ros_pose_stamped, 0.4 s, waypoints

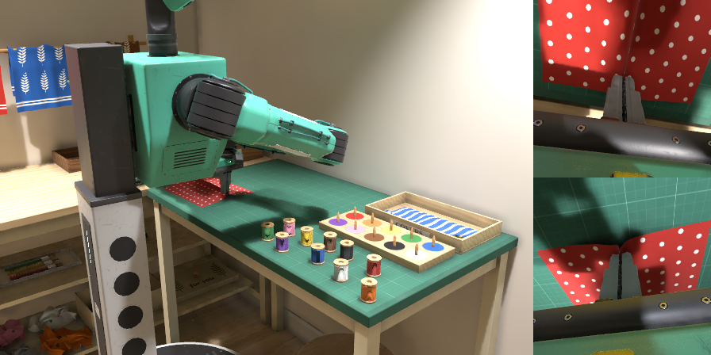R 301 198 833, -1 13 -99, -99 -15 -1, 2. L 271 404 835, 3 -16 -99, -99 -15 -1, 2. Base. Camera -410 -1254 1395, 49 81 -31, 85 -52 -2
right_pose: {position: {x: 0.3014, y: 0.1976, z: 0.8325}, orientation: {x: -0.756, y: 0.652, z: 0.045, w: 0.045}}
right_gripper: {position: 0.0017}
left_pose: {position: {x: 0.2709, y: 0.4039, z: 0.8354}, orientation: {x: 0.755, y: -0.651, z: 0.063, w: 0.049}}
left_gripper: {position: 0.0017}
base: {forward: 0.0000, left: 0.0000, turn_left: 0.000}

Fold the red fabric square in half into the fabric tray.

right_pose: {position: {x: 0.3133, y: 0.1976, z: 0.8799}, orientation: {x: -0.755, y: 0.652, z: 0.043, w: 0.046}}
right_gripper: {position: 0.0000}
left_pose: {position: {x: 0.2838, y: 0.4052, z: 0.8819}, orientation: {x: 0.754, y: -0.652, z: 0.061, w: 0.051}}
left_gripper: {position: 0.0007}
